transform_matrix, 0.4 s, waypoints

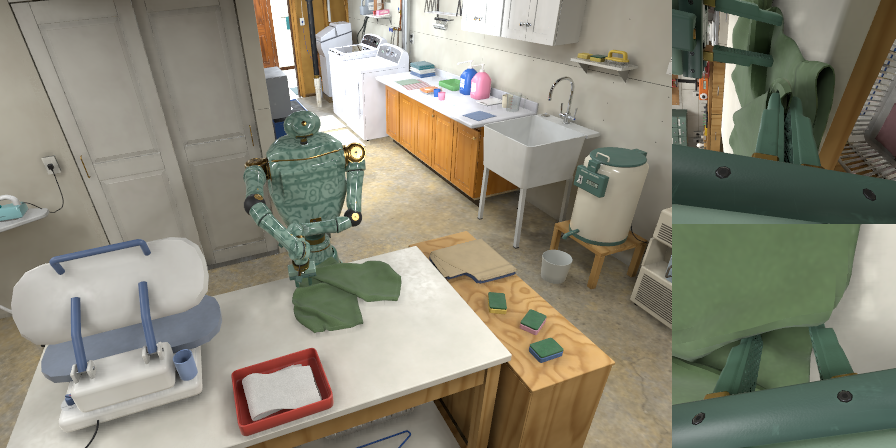R 570 -141 15, -14 0 -99, -5 -100 1, 40. L 447 -113 30, 94 0 -34, -34 -1 -94, 3. Base. Camera 2011 -257 1162, -84 16 -51, 23 97 -8
right matrix: 0.989 -0.052 -0.141 0.570 -0.053 -0.999 0.002 -0.141 -0.141 0.005 -0.990 0.015; gripper: 0.040
left matrix: -0.001 -0.341 0.940 0.447 -1.000 -0.008 -0.004 -0.113 0.009 -0.940 -0.341 0.030; gripper: 0.003
base: 0.000 0.000 0.000

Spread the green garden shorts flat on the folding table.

right matrix: 0.989 -0.053 -0.140 0.570 -0.054 -0.999 -0.003 -0.142 -0.139 0.011 -0.990 0.011
left matrix: -0.004 -0.343 0.939 0.447 -1.000 -0.006 -0.006 -0.117 0.008 -0.939 -0.343 0.029; gripper: 0.000
